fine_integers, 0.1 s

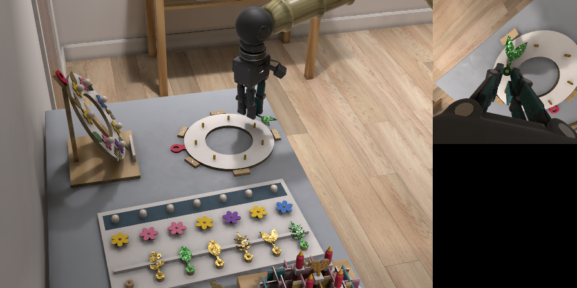R 660 -452 63, 0 -1 -100, 55 84 -1, 17. Camera 617 842 961, 8 -78 -62, -99 -11 1
65985,-45211,6298,-8946,-30114,186,1713

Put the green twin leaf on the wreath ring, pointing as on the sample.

65865,-44995,5759,-8936,-30111,185,1245
